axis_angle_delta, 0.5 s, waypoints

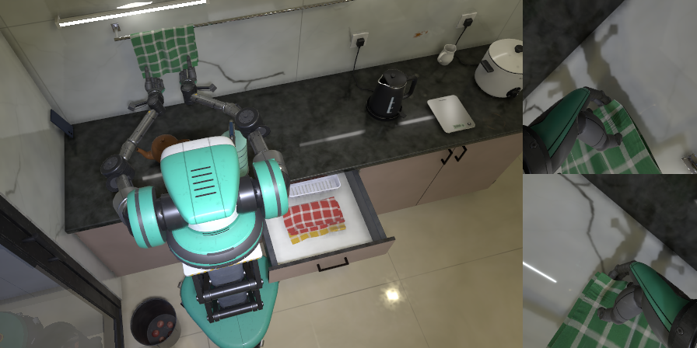R 781 -46 1206, 93 -9 35, 34 -3 -94, 52, tips 14 13 125, 24 80 125, 6 81 125, -10 40 66, -22 40 59. L 780 141 1195, 91 0 41, -41 0 91, 52, tips 15 -13 124, 24 -80 125, 6 -80 125, -10 -40 66, -21 -39 60. Base. Camera -633 -13 2518, 50 -13 -85, -25 -97 -1

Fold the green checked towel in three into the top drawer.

right position: -1.6 0.0 0.9; rotation: 0.16 -0.73 -0.66 0.1; gripper: 5.2; index: 0.0 0.0 0.0; middle: 0.0 0.0 0.0; ring: 0.0 0.0 0.0; little: 0.0 0.0 0.0
left position: -1.6 0.1 1.0; rotation: -0.22 -0.85 0.48 0.2; gripper: 5.2; thumb: 0.0 0.0 0.0; index: 0.0 0.0 0.0; middle: 0.0 0.0 0.0; ring: 0.0 0.0 0.0; little: 0.0 0.0 0.0
base: 0.0 0.0 0.0
